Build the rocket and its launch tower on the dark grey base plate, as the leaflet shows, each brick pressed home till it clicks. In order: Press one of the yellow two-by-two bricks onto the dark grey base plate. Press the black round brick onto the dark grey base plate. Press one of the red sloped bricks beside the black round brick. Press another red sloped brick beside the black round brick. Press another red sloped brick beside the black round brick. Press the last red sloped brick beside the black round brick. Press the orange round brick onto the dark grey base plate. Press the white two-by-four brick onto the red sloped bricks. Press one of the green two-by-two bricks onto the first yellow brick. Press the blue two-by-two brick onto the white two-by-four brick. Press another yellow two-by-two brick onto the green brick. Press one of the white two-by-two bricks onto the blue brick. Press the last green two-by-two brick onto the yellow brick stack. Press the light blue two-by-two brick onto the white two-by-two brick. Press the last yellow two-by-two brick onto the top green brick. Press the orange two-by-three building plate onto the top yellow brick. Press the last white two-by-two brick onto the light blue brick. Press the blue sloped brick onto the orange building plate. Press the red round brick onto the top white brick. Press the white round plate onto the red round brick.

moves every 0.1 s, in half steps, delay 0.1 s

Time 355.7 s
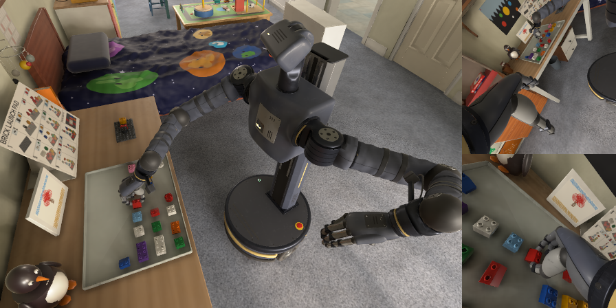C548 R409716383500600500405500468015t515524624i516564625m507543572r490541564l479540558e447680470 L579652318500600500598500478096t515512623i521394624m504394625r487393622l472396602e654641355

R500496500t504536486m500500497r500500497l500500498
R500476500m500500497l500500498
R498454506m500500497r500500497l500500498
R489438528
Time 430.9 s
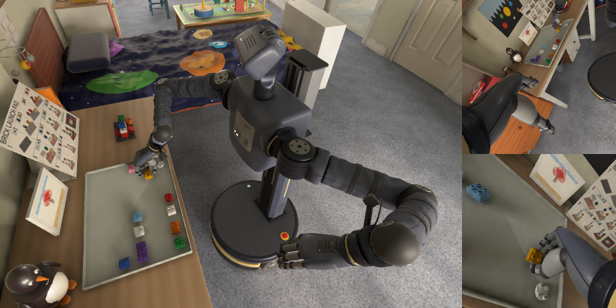C548 R414716419500600500405500468018t515523624i515569625m507543574r490540566l479539560e428667508 L549652305500600500596500472096t515512623i521394624m504394625r487393622l472396602e626641337

Rt500499500i500499500
R500500500t501513497i502487496m500500499r500500499l500500499
Rt502526492i504474490m500500497r500500497l500500497
Rt504536486i506466484l501500497
Ri506468485m500500497r500500497
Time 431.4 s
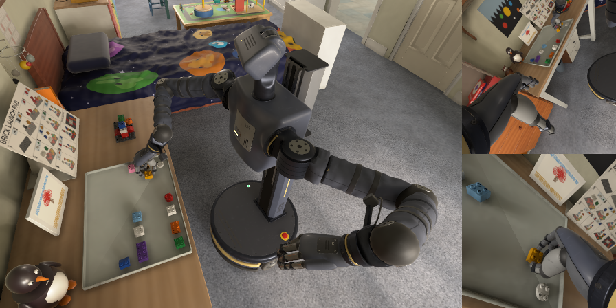C548 R414716419500600500405500468015t515524624i516565625m507543573r490540565l479539558e428667508 L549652305500600500596500472096t515512623i521394624m504394625r487393622l472396602e626641337

R500496500t504536486i506467485m500500497r500500497l501501497
R499474502t504535486m500500497
R496450507m500500497r500500497l500500498
R482438528m500500497r500501497l500500498
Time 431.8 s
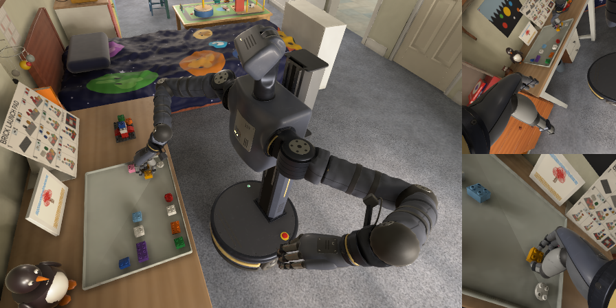C548 R414714419500600500405500468014t515526624i516565625m507544569r490540561l479540555e427666508 L549652305500600500596500472096t515512623i521394624m504394625r487393622l472396602e626641337

R469438555
R458454576501498498500m500500497r500501498l500501498
R449474588
R445486594500498500500m500501498r500501498
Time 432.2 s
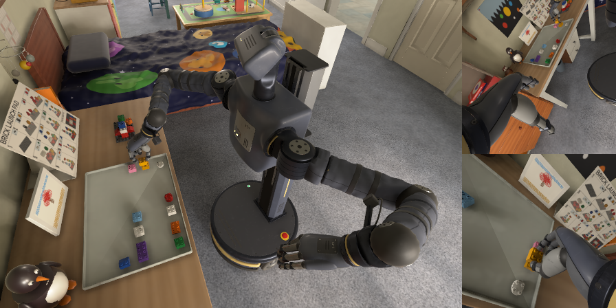C548 R408702429500600500405500468014t515526624i516566625m507544566r490541558l479540553e431658519 L549652305500600500596500472096t515512623i521394624m504394625r487393622l472396602e626641337

R445492594500498500500
R445494594500496500500m500501499l500501499
R445494594r499501499
R445494594500498500500
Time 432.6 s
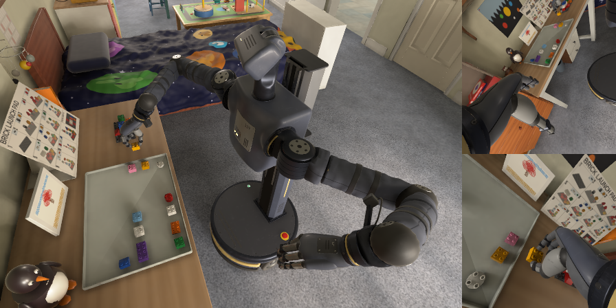C548 R396700449501600500406501466014t515526624i516566625m507545563r490542556l478541551e443651536 L549652305500600500596500472096t515512623i521394624m504394625r487393622l472396602e626641337

R445494594500498500500
R445494594
R445494594499498502500
R445494594
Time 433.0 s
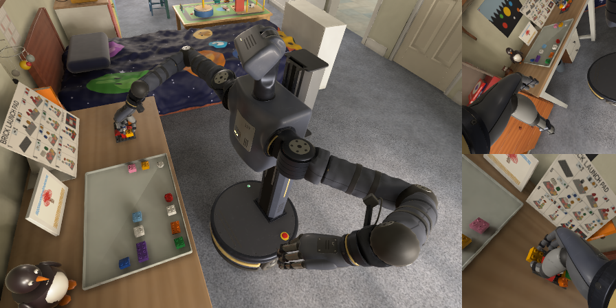C548 R384699470501600500407501464014t515526624i516566625m507545563r490542556l478541551e453644544 L549652305500600500596500472096t515512623i521394624m504394625r487393622l472396602e626641337

R447496594500498500500
R448496592500496500500
R446496592
R447500590
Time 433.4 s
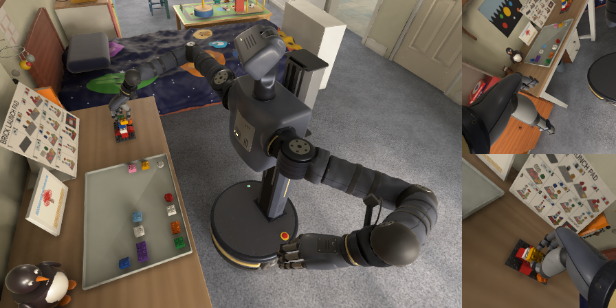C548 R372698490501600499407500462014t515526624i516566625m507545563r490542556l478541551e458641547 L549652305500600500596500472096t515512623i521394624m504394625r487393622l472396602e626641337

R451504583
R465512560502498501500
R480516535
R492512516
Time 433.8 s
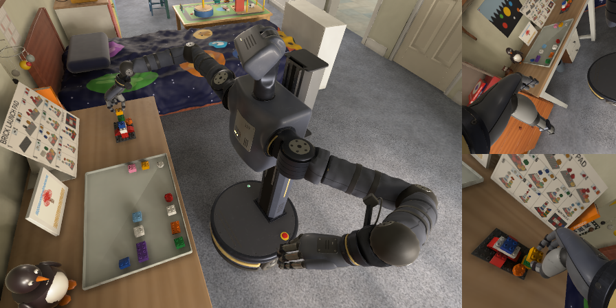C548 R362698507500600499408500461014t515526624i516566625m507545563r490542556l478541551e457642547 L549652305500600500596500472096t515512623i521394624m504394625r487393622l472396602e626641337

R498504506
hold
hold
hold
hold
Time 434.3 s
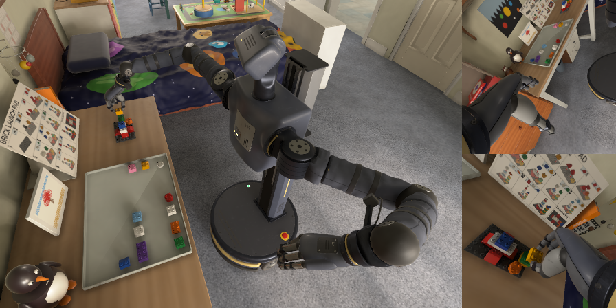C548 R361700509500600500408500461014t515526624i516566625m507545563r490542556l478541551e457643546 L549652305500600500596500472096t515512623i521394624m504394625r487393622l472396602e626641337

hold
R501498498
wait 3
R497510501500504500500
R496520501500506500500
